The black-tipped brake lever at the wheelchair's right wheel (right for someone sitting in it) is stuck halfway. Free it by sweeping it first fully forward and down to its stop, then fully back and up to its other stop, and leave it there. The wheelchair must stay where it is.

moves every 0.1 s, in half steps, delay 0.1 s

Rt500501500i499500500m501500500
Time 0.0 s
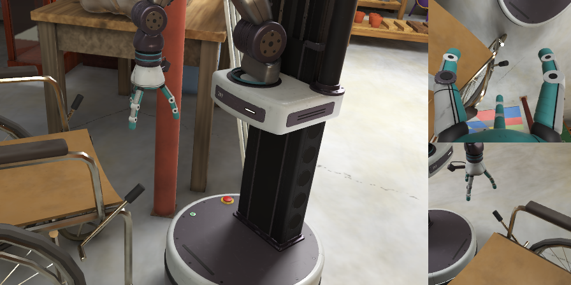C528 R470615491499600500562500422119t500431623i559534623m441534623e499511507

R501506499499498501500t500512500i490494500m510494500
R506514492497494505500
R509524486495488510500t500510499i491495499m509495499
R514534482492484512500t500507499i491495499m509495499
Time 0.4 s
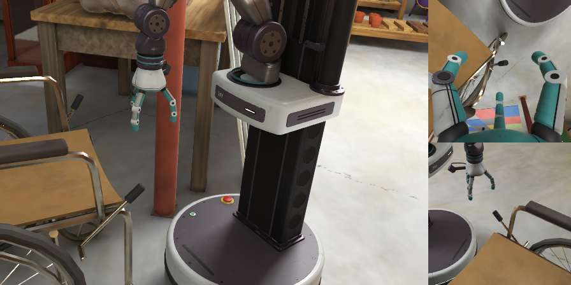C528 R470617490496600498565501424102t500442623i550529624m450529624e499511506

R517540480492482515500t500506500i490494500m510494500
R515540478491480516500t500505500i489494500m511494500
R514540479491482516500t500505500i489494500m511494500
R514542479492482515500t500506500i490494500m510494500
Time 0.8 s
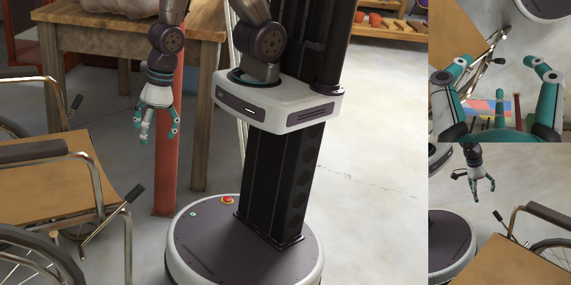C528 R473625485486599491574504433080t500449623i539522623m461522623e497514502

R511542479491484514500t500508500i491495500m509495500
R510542478491484516500t500509500i496498500m504498500
R508542479491484516500t500509500i497498500m503498500
R505544482491486516500t500507500i499500500m501500500
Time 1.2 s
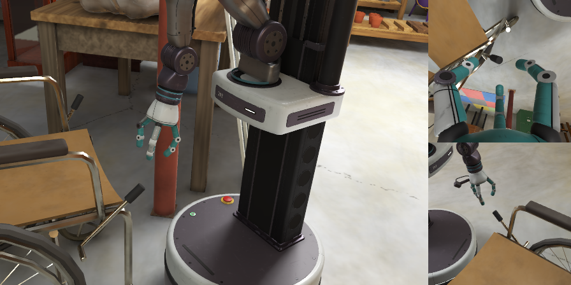C528 R475635480477596482581509443061t500459623i530517623m470517623e492521494

R502542485491488514500t500508499i487493497m513493497
R499538487492490512500t500505500i499499500m501499500
R496532490494492511500t500509498i489494497m511494497
R493524493494496508500t500501500i505503501m495503501
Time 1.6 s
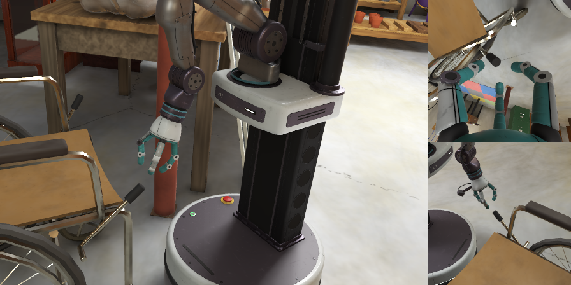C528 R475643477470592475585514449046t500467623i524514622m476514622e487533487

R495514497495498507500t500499501
R497506500
hold
hold
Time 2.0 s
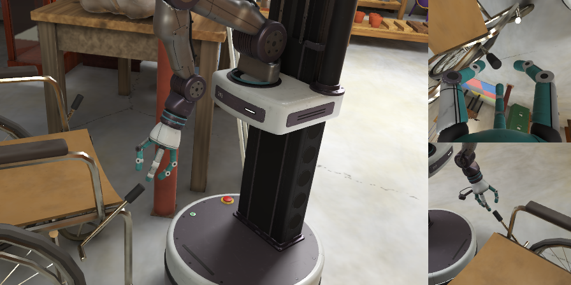C528 R474646476467590472585516450050t500468623i527516623m473516623e484538485

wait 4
R496510498497500503500t500506500i496498500m504498500
R489524494494500508500
R482532489489500512500t500506500i496498500m504498500
R479534486488502514500t500506500i496498500m504498500
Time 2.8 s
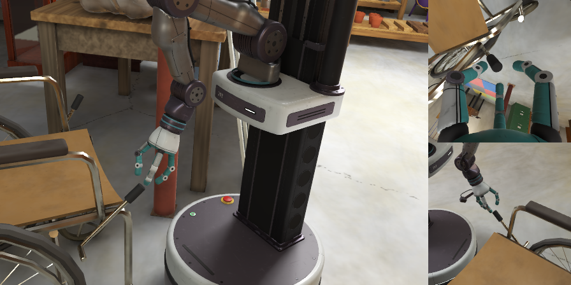C528 R473649475464589470585517450046t500472623i526515623m474515623e483542483

R478530487489502512500t500506500i496498500m504498500
R479526489491502511500t500506500i496498500m504498500
R482520492491502511500t500506500i496498500m504498500
R485516495494502508500t500506500i496498500m504498500
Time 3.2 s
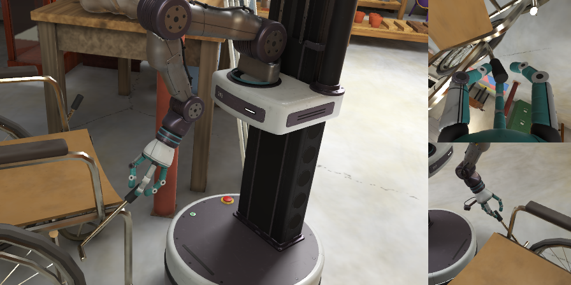C528 R468656471456582464582521447033t500480623i521512623m479512623e480553481

R490510498496502504500t500506500i496498500m504498500
R494506500497502503500t500506500i496498500m504498500
Rt500500499i496498500m504498500
Ri498499500m504498500
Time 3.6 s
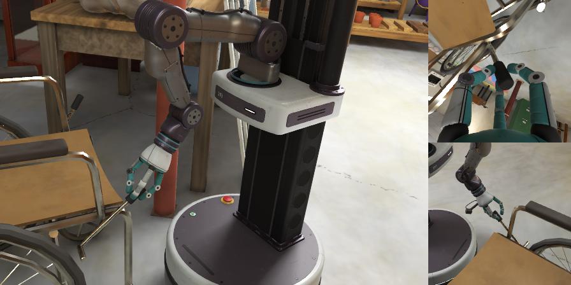C528 R466658471453579462581522445023t500486624i518510623m483510623e478558481

R500500500i500500499m504498500
Rt500499500m504498500
R501500501499500501500m504498500
R507508505494498508500m504498500
R512520508489496515500t500501500m501499499
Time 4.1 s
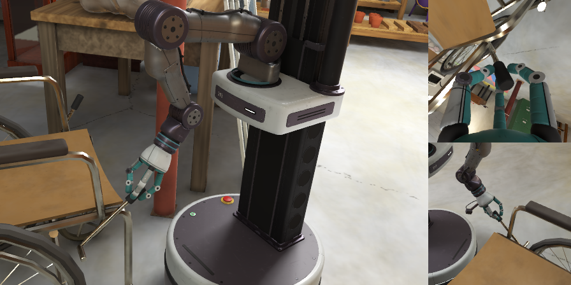C528 R466658470452579461581522445021t500484623i518510623m487507623e478558481

R516528509486496521500t500512495i485492493m515491491
R518530511483496526500t500522487i473484482m527485478
R518532511483494526500t500527481i466481472m532481468
R515530511485496525500
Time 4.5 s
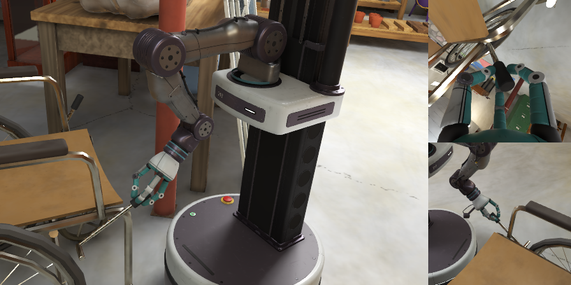C528 R469663472443568453579528445016t500486622i517510622m490506622e478576480

R512524508488496519500t500525483m531482470
R508516506492498512500t500524484
R505512506497498505500
hold
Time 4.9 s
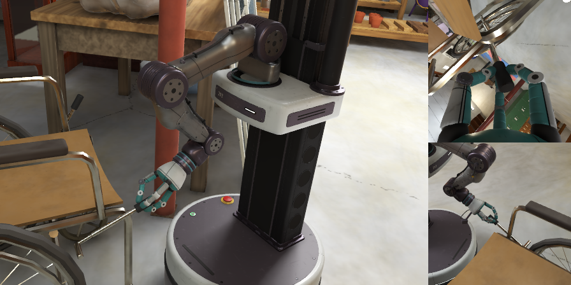C528 R471667473435554446575535445015t500487621i515509621m490506622e480592481

hold
R500498500506502489500
R495486497511502479500
R488474495514504477500
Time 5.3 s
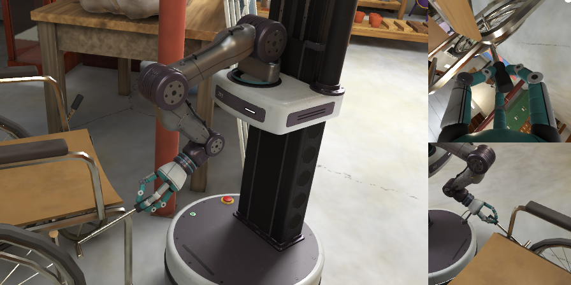C528 R471667473436555446576535445015t500487621i515509622m490506622e480591481

R482466492516506473500t500522485i470483476m528484474
R478462490519506470500t500524483i467481472m530483470
R475460490520506468500i466480470
R474462489520506468500m530483471
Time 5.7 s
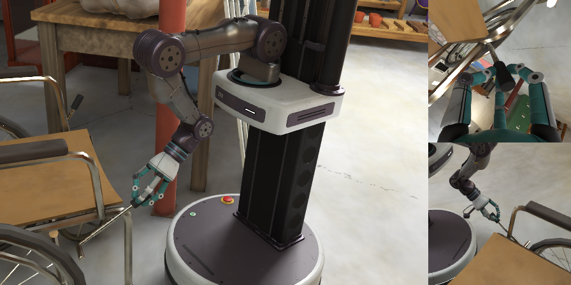C528 R468661471446572456580526446015t500488621i517510622m491505622e478570480

R471464489521506470500i467481471m530483471
R471466489520506471500
R471470489518506473500
R472474490517504477500i466480470m530484472
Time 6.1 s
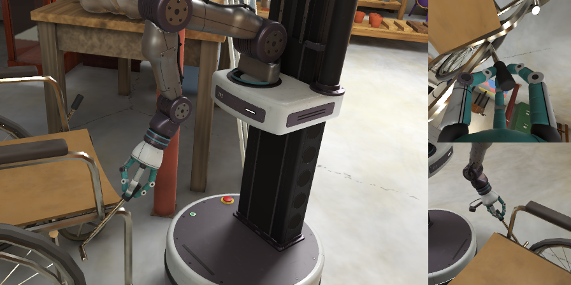C528 R463655469459586468582518446015t500488621i517510622m491505622e480548483

R476480492515502481500
R483484496511502485500i466480469m530484472
R489488499508502490500m530485473
Rm530485473
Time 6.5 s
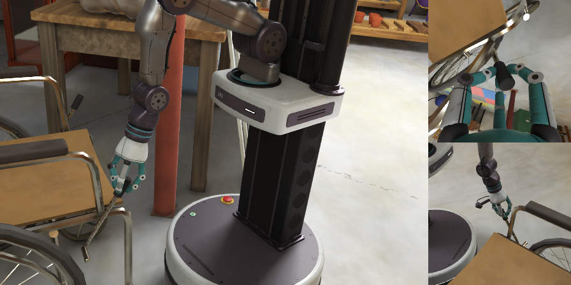C528 R458651466474594480583511445014t500488621i517510622m491505622e482541485

Ri467480470m530485473
Rt501523484m530485473
Rt501523484m530485473
Rt500518489i472484479m524488481
R500492506t500507497i489494495m509496495
R501490507t500499500i501500500m499500500
R503490506t500497500i502501500m497501500
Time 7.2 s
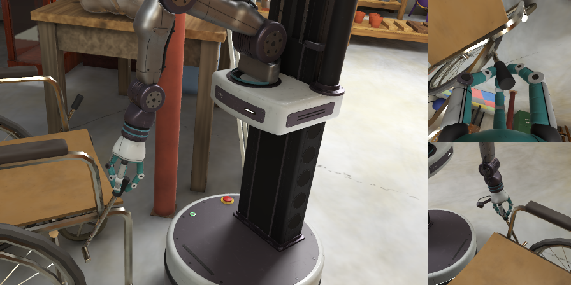C528 R457651466475595481583511445015t500488621i517510623m491505622e482540486

R503488506t500495500i503502499m496502500
R505482506t500480501i513508499m481511500
R511474509500500500500t500470502i527515498m471517500
R518462511t500474501i522512499m475515500
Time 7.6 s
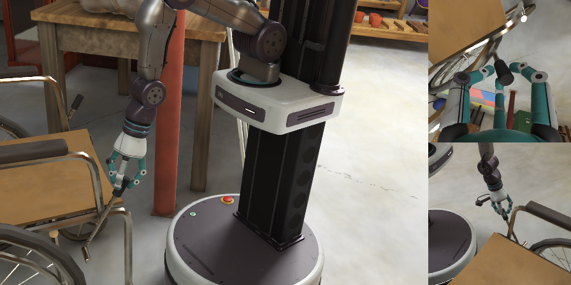C528 R458649466475595481583511445024t500484621i521512623m487507622e483538486

R525450513500498500500i510506500m485509500
R530438516t500494500
R532430517500498500500
R533430516500496500500
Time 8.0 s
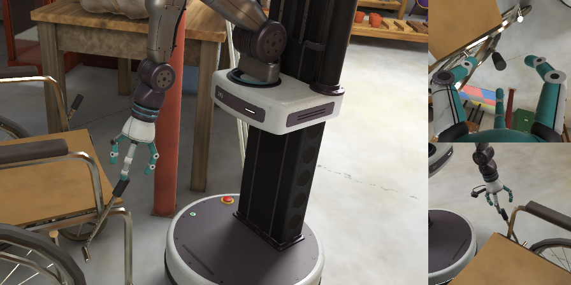C528 R463638469475595481583511446080t500455623i542524623m460523623e488528490

R532436514
R525448513501498499500
R518462511
R508480506
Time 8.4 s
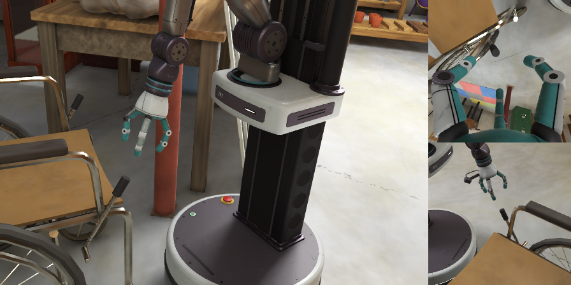C528 R469624472476595480585511448080t500454623i541524623m460523623e498516496

hold
R500500500
hold
hold
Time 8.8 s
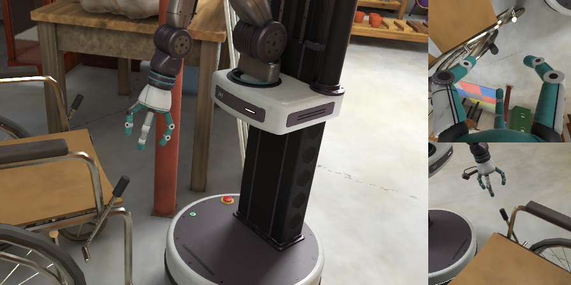C528 R471622473476595480585510448080t500454623i541524623m460523623e500514498

hold
hold
hold
hold
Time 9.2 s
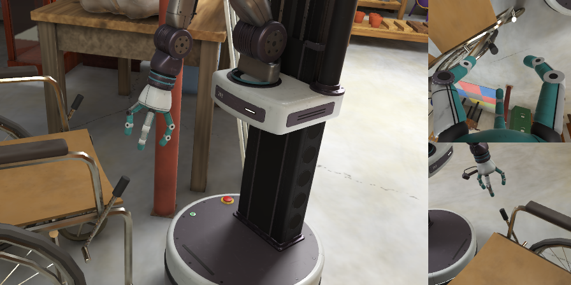C528 R471622473476595480585510448080t500454623i541524623m460523623e500514498

hold
hold
hold
hold
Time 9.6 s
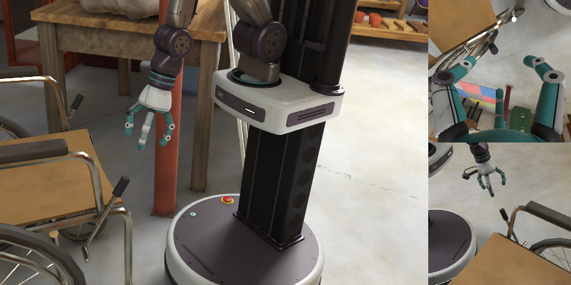C528 R471622473476595480585510448080t500454623i541524623m460523623e500514498

done
